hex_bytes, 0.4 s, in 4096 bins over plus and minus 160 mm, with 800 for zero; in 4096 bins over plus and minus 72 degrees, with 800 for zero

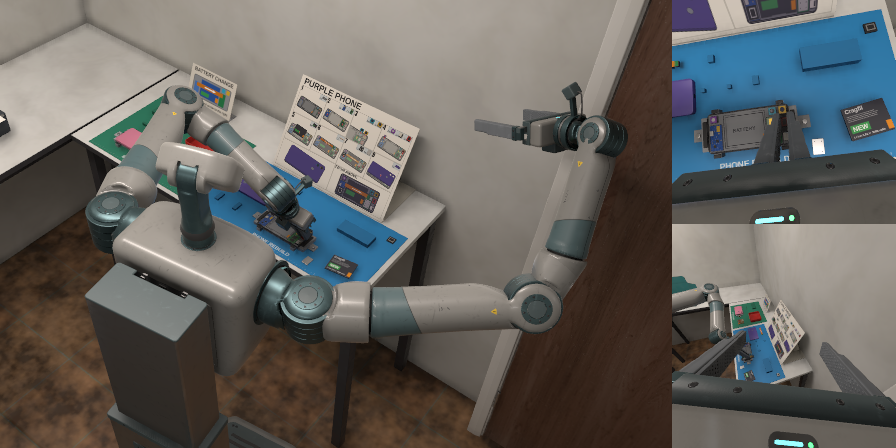R 411 944 1271, -49 44 75, 86 13 49, 128. L -15 1501 1452, 26 90 35, 80 0 -59, 11. Base. Camera 1537, 4 71 70, 100 -5 0

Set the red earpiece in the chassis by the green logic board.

8008008008008008000007E9803825800800800EDF800800800
